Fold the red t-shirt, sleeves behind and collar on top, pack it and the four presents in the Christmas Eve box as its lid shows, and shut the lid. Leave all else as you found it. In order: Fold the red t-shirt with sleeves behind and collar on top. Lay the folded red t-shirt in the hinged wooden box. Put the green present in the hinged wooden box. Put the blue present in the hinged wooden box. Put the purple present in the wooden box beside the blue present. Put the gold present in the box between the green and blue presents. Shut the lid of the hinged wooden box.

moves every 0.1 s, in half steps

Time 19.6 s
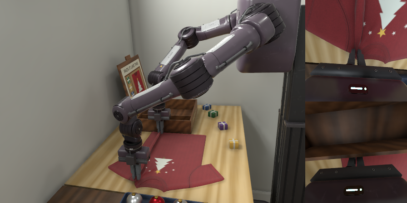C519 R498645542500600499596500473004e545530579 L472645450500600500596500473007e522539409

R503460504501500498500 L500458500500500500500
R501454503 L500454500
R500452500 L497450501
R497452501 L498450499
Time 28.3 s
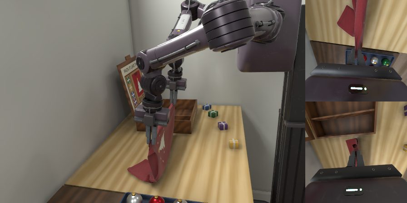C519 R517605534488599504595512473004e550497590 L490605440488599503596512474007e538507384

R541540491502500508500 L541538491501500510500e531526476
R541540491502498508500 L542538489501500510500e534526475
R541540491502498508500 L542538489502500508500
R541538491503500511500e487522482 L541538491503500511500
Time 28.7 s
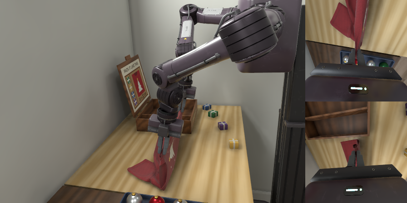C519 R526614531482598506595519474004e548503588 L499614438482598505595519474006e546512378

R541540491504500514500 L541540491504500514500
R541540492504500514500 L539540491503500515500
R541540492504500514500 L539540491503500515500
R539538491503500515500 L539538491504500514500
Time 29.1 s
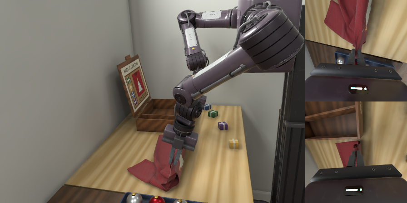C519 R534624529471595509592530474004e544510582 L508624436471595507592530475006e556515374

R539538491503500515500 L540538490506500515500
R539540491504500514500 L540538490505500516500
R541540491506500515500e497574469 L541538491503500515500e509500496
R541538492505500516500e503578470 L539538491505500516500e493502501
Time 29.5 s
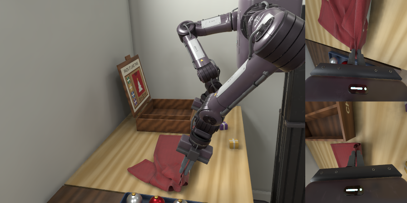C519 R543633527461591512588541475004e543523575 L516633433461591510588541476006e562515372

R541538492505500516500 L539538491505500516500e484510505
R539538491505500516500 L539536491505500516500e479520509
R540536490505500516500 L537534490505500516500e475530513
R536530492504500514500 L533530490505500516500e482536513
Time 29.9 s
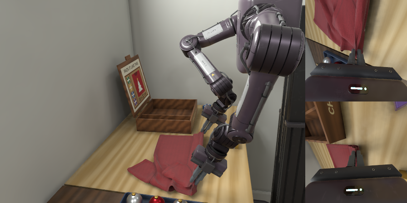C519 R551641524450585514582552477004e544540564 L524641431451586514583551477006e558519374

R531524494503500511500 L528524495504500514490e491536509
R525520495502500508500e512532452 L528522495503500511500e495538509
R517514498501500507500e500508441 L521514495501500507500
Re497498460 L510506499500498504500
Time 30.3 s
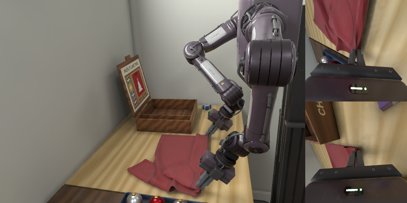C519 R555645523445582515579557478004e547547553 L528645430445582515579557478005e556526375

R502500501502502501500
L504498500
hold
hold
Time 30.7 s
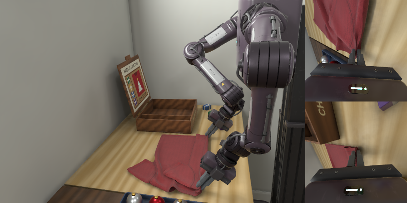C519 R555645523445582516579557478004e547547552 L529645430444582515579558478005e556527376

hold
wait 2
R499498502 L499498502
L497498501
hold
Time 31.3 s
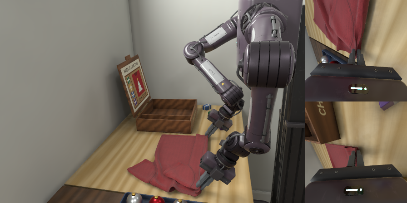C519 R555645523445582516579557478004e547547552 L528645430444582515579558478005e556527376

hold
hold
hold
R507500499e498496492 L509498500
R513500498498498499500e500496487 L514498499499500497500
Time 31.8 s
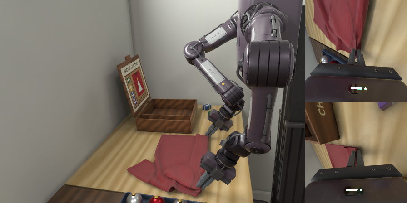C519 R555645523445582516579557478004e547546552 L529645429445582515579557478005e556526376

R521500495499498497500e497494480 L521500495499502497500
R526498494499500497500e496494470 L524500493499502497500
R526498494497500496500e498492470 L526498494500500496500
R526500494498500495500e500494475 L525498495500500496500
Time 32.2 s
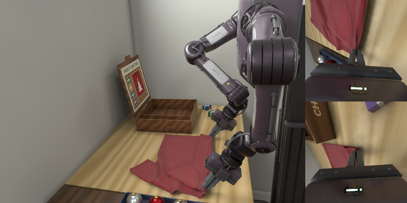C519 R560645521447584514581554477004e547545546 L534645428448584515581554477005e557525375

R521500495e501498482 L522498496497500496500
R514500499e500500491 L517498498
L510500499
R504500502500500500500
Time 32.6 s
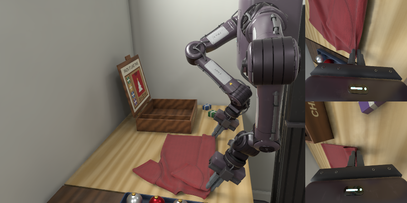C519 R563645521449585514581553477004e547545543 L537645427449585514581553477005e557525375

hold
R502498501 L502498501
R502498501500500500526 L502498501500500500525
hold
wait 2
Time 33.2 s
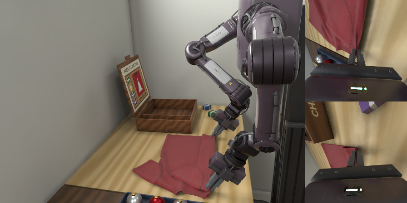C519 R563645521449585514582553478004e547545544 L537645427449585514582553477005e557525375

hold
hold
hold
hold
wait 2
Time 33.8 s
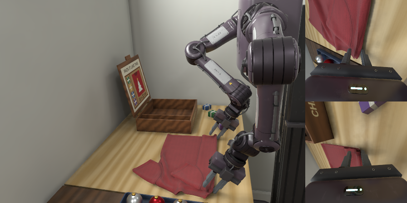C519 R563645521449585514582553477030e547545544 L537645427449585514582553477030e557525375

R507496499497500496512 L504496500500500496512
R510494499498500492500e494494528 L509492500498500492500
R513492498496500486500e492492548 L512488499496500486500
R514488499495500484500e491490563 L512486499496500482500
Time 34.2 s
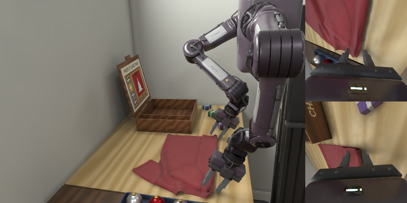C519 R564644520456589512585546476042e546544549 L538643427456589513586546476042e559521374

R512482499494500478500e492478573 L509482500495500479500
R510478499493502476500e487462570 L509478500493500476500
R505474498491500475500 L506474501492502473500
R500470500492500473500 L503470504492502473500
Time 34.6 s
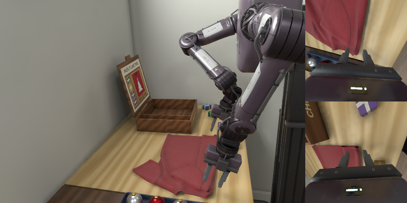C519 R566638520473596508592528474042e544537564 L539638427473596508592528473042e564513372

R489466503492500473500 L493466510493500471500
R479464505492500473500 L482464516493500471500
R469468506492500473500 L473468520492500473500
R464476508491500475500 L468476521491500475500
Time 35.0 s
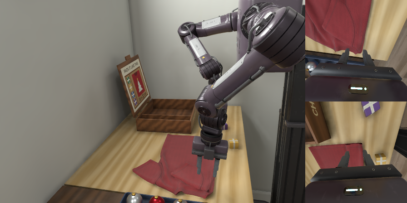C519 R560631521494600502596507473042e544525579 L534631430493600503596507473042e561513372

R454486509493500483500e510466537 L457486529494500481500
R446496512498500492500e504476518 L446494537497500489500
R442500514499500497500e503484511 L440500540
R441502516 L438502544
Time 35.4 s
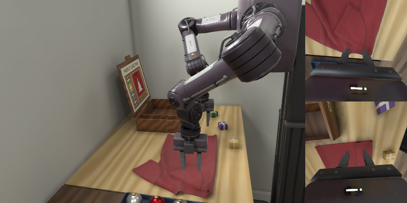C519 R547630524500600499596500473042e546519585 L521630438500600500596500473042e548521378

R442502514 L437500545
R444502515 L437500545
R444502515 L437502545
R445502513 L435504544
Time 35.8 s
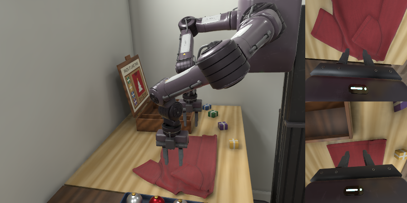C519 R534631527500600500596500473042e546518586 L506631448501600500596500473042e536527387

R445504513e496496491 L436504543
R448506513e493492487 L436504543
R449506514 L434506542
R452510513 L436510538
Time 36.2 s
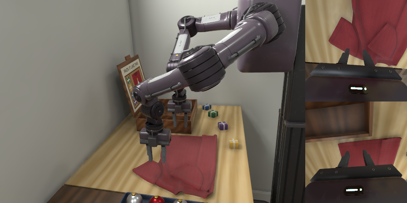C519 R522633529500600500596500473042e545517584 L491633457501600500596499473042e527532398

R456524510 L440522536
R463536510e499544486 L446534532
R471540507e503546490 L457538525
R480536507 L469536520
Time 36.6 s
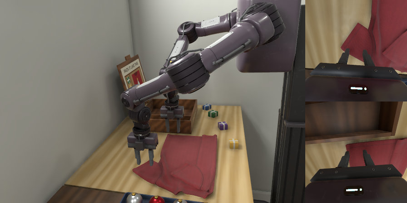C519 R514641531500600500596500473042e545524581 L480641463501600500596499473042e520536410

R486528504 L479528514
R491518504 L485518510
R498510504 L493508505
hold
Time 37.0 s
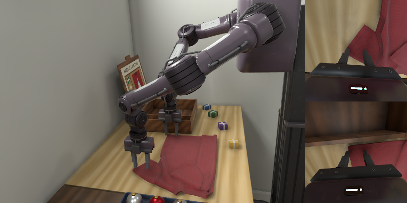C519 R512645532500600500596500473042e545527579 L477645465501600500596500473042e519539416

R502498501
hold
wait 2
R506502501 L502502501
R513510500 L500512500499500502500
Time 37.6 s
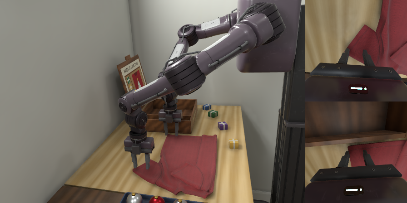C519 R512645532500600500596500473042e545527579 L476645465500600500596500473042e519539416

R516518500 L503520499
R512520499 L503522499
R506516501 L502518501
R502508501 L503512499
